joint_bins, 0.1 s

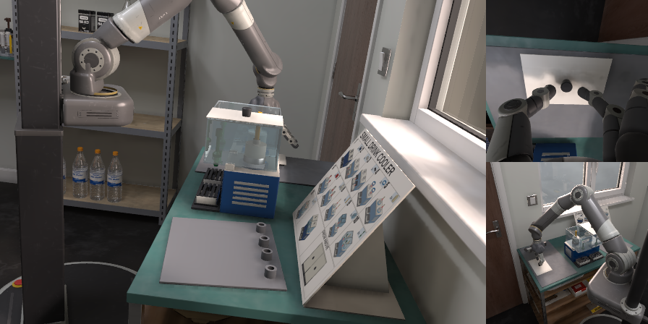R joints 18 42 25 98 -39 50 32, 643 8 67, 4 -1 -100, 91 -42 4, 40, tips 0 -33 176, 30 122 160, 0 31 178, -30 122 159. Torso joints 729. Base. Camera -69 -1449 507, 39 87 -31, 92 -37 11

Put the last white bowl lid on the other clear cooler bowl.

127 130 127 128 127 125 130 68 128 128 128 128 128 128 128 128 128 128 128 128 128 128 128 128
